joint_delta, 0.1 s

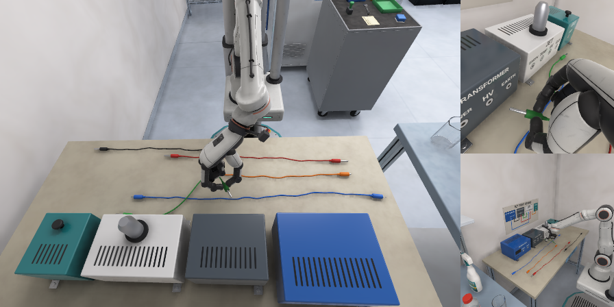R joints -3 4 120 -67 45 112, 637 -73 933, 37 11 -92, 28 -96 0, 0, tips 24 50 154, 28 78 156, 9 64 89, -14 60 80, -31 59 73. Torso joints 427. Base. Camera 955 -2 1564, -58 -7 -81, -3 100 -6

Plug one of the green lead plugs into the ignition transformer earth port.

R508553452474572546500t505519491i502483490m500500500r500500500l501500500 B500500500
